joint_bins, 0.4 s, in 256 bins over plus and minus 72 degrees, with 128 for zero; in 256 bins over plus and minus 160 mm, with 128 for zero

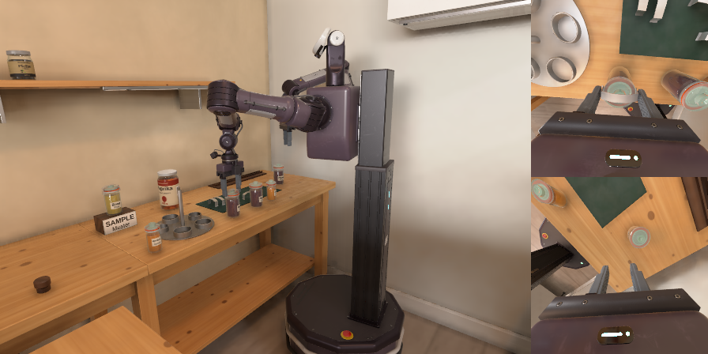R joints -27 131 35 127 -68 29 105, 391 -253 235, 0 -1 -100, 76 -65 0, 38. L joints 114 55 -124 120 -71 4 141, 403 240 108, 0 0 -100, -19 -98 0, 65. Torso joints 619. Base. Camera -374 1272 494, 50 -83 -25, -86 -50 -3

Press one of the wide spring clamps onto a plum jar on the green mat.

127 129 128 127 128 128 128 88 125 127 127 126 130 126 127 132 128 128 128 128
